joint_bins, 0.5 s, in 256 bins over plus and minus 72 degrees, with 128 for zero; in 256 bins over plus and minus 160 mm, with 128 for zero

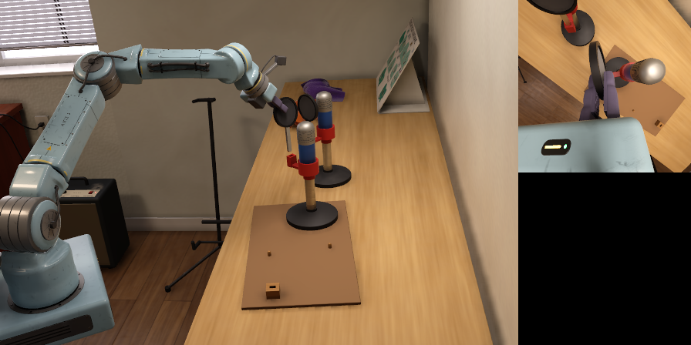R joints -54 58 -81 84 65 61 104, 724 155 305, 65 5 -76, 33 -92 21, 7. Torso joints 528. Base. Camera 167 -1253 851, 29 85 -43, 93 -36 -10

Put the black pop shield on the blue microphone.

128 128 129 130 132 125 126 0 128 128 128 128
